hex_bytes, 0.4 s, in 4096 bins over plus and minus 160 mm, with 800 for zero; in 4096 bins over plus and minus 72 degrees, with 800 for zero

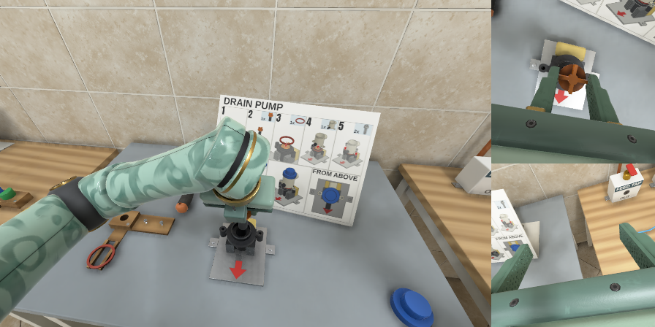R 461 97 180, 18 64 75, 98 -3 -21, 110. L -6 332 271, 5 91 40, 99 0 -13, 35. Base. Head 8 39. Camera 487, 0 63 78, 100 0 0

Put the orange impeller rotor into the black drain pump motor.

8008008008008008000007D07C588180C7FA807C5A800800800800800
